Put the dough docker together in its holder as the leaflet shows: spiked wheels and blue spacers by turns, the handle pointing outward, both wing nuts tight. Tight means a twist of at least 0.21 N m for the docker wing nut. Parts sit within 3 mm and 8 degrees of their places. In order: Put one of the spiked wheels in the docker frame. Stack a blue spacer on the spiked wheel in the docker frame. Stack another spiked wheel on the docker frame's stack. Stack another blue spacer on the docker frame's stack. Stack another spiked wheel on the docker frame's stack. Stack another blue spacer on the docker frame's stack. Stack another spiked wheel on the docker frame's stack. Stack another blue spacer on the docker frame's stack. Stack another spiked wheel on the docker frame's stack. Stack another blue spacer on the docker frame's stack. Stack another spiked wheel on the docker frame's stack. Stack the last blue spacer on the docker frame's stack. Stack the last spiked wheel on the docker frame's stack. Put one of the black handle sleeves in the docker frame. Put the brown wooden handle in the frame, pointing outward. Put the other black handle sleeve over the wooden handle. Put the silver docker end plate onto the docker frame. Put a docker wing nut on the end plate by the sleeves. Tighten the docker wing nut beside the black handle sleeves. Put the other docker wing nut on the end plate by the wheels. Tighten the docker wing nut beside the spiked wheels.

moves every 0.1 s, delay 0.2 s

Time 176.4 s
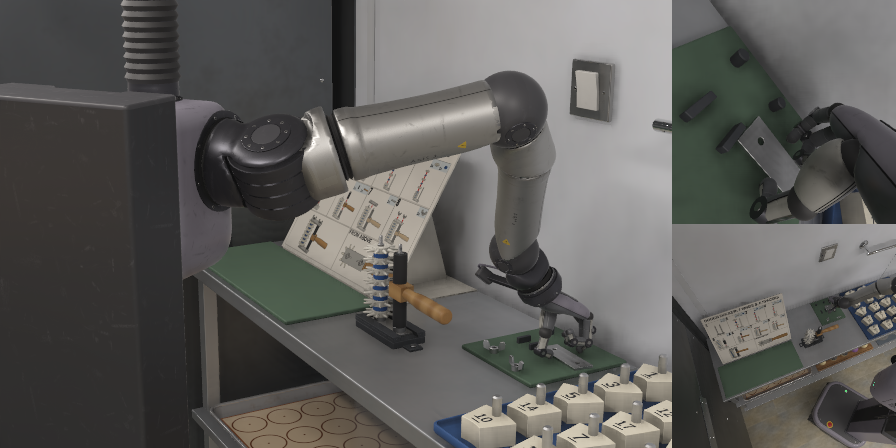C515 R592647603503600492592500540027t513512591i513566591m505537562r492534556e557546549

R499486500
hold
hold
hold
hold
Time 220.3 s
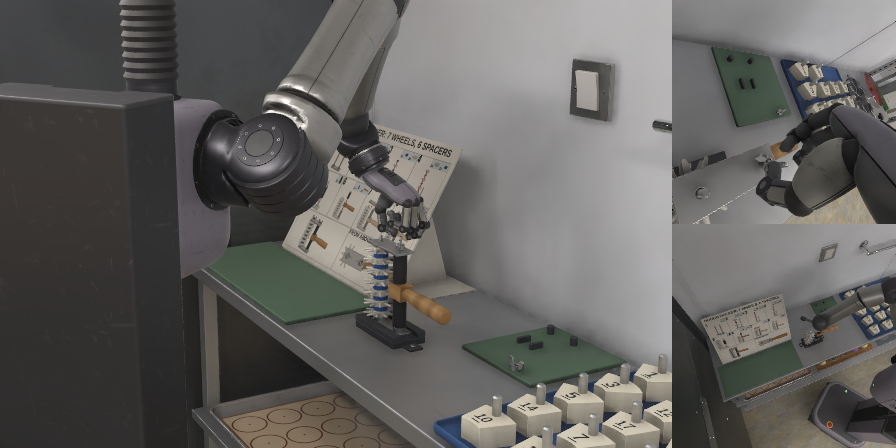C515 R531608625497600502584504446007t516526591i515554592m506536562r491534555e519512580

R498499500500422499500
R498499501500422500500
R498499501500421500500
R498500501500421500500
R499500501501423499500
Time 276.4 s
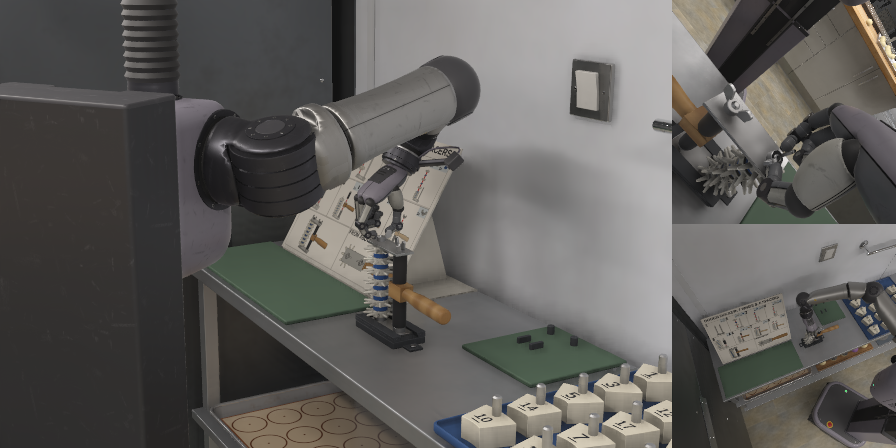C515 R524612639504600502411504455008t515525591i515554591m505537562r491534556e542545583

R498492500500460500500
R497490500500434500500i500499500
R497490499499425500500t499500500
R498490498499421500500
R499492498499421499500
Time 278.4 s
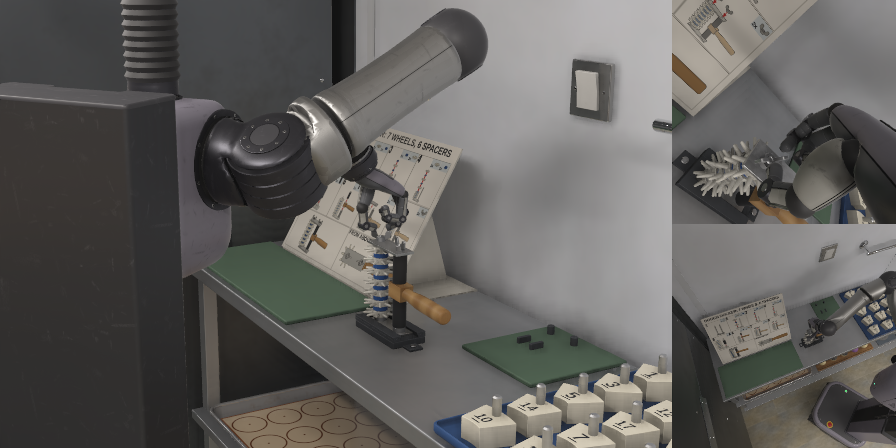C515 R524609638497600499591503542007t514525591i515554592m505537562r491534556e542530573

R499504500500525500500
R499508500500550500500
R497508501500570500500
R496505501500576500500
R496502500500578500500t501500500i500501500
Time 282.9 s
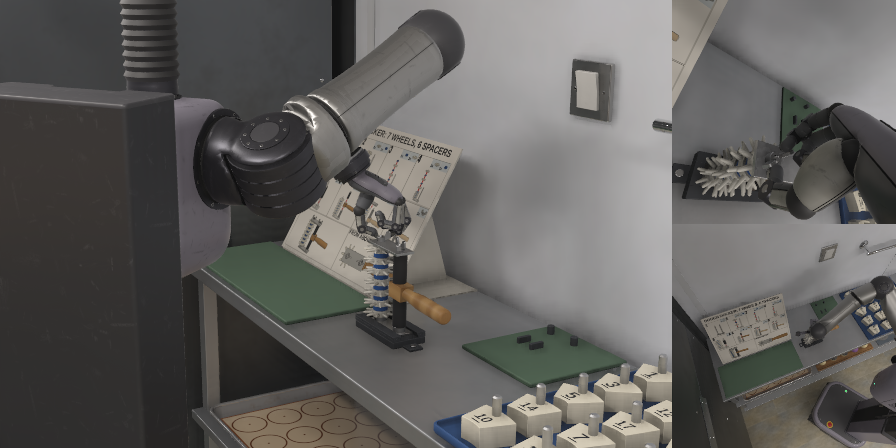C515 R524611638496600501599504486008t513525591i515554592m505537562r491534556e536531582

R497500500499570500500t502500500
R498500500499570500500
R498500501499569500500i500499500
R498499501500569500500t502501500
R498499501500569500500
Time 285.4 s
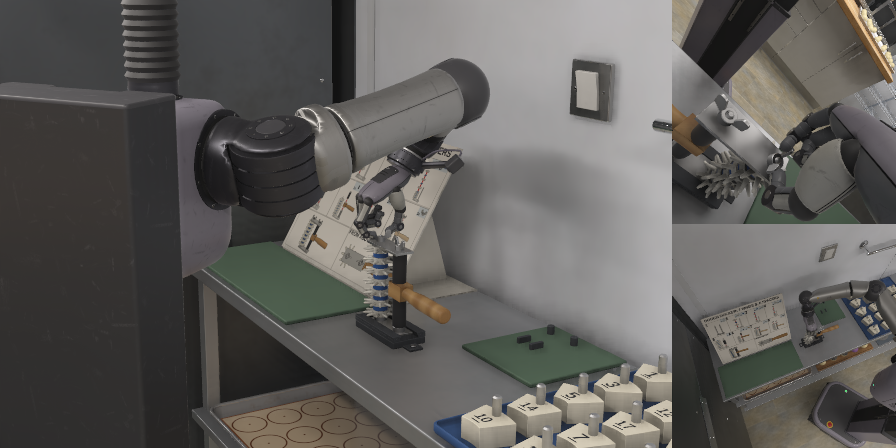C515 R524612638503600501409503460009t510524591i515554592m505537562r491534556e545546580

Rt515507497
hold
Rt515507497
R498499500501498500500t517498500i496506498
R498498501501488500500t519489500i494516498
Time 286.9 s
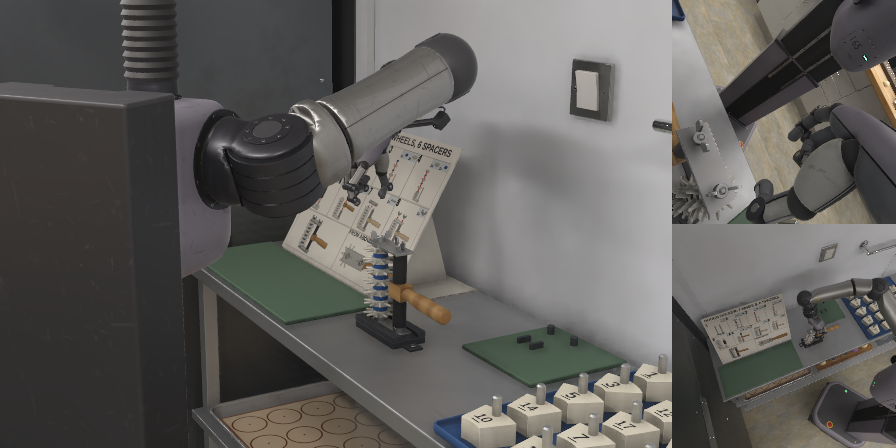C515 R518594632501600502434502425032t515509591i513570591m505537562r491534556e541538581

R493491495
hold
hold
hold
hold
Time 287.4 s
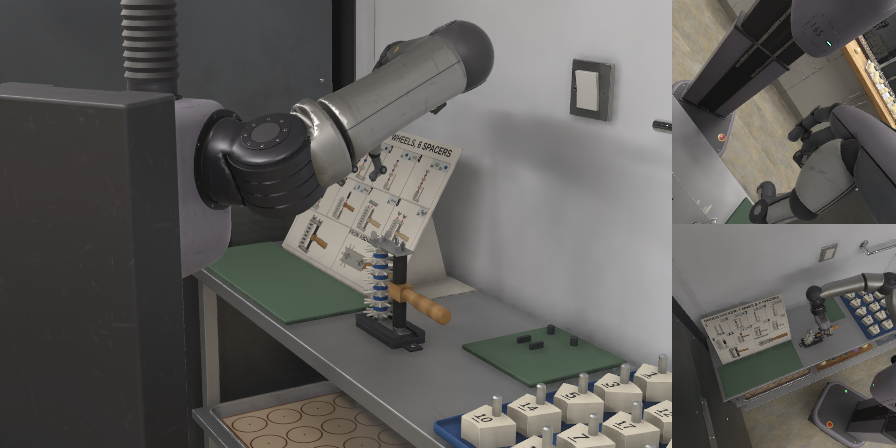C515 R514587627500600500421500439032t513509591i513570591m505537562r491534556e545533573

hold
hold
R498500500
hold
hold
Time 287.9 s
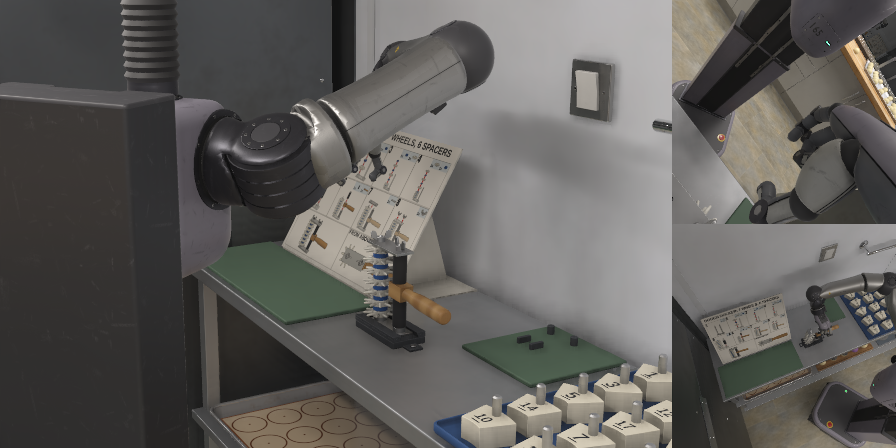C515 R514587627499600500421500439032t513509591i513570591m505537562r491534556e545534573

hold
hold
hold
hold
hold
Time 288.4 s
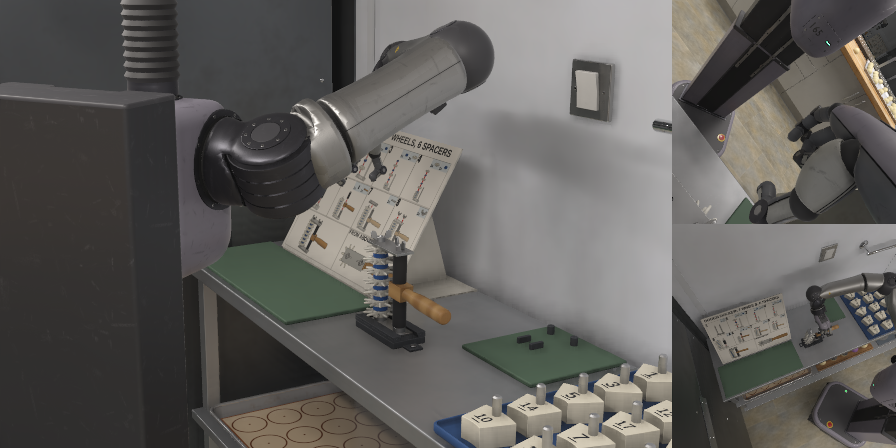C515 R514587627499600500421500439032t513509591i513570591m505537562r491534556e545534573

done
